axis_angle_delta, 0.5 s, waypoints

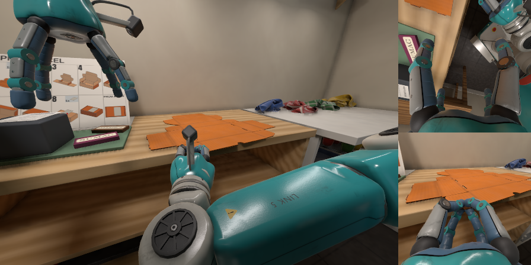R 465 45 3, 100 7 -1, 5 -71 -70, 1, tips 0 -7 121, 7 0 123, 0 8 123, -7 0 123. L 368 200 148, 0 0 -100, 0 -100 0, 126, tips 0 73 123, 73 0 123, 0 -73 123, -73 0 123. Base. Camera 171 8 160, 94 8 -33, 9 -100 0

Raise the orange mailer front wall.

right position: -0.1 0.1 0.0; rotation: 0.01 0.06 -1.00 2.9; gripper: 0.0; thumb: 0.0 1.7 -1.2; index: -2.7 0.0 -2.4; middle: 0.0 -2.7 -2.2; ring: 2.7 0.0 -2.2
left position: 0.0 0.0 0.0; thumb: 0.0 -0.4 0.0; index: -0.4 0.0 0.0; middle: 0.0 0.4 0.0; ring: 0.5 0.0 0.0
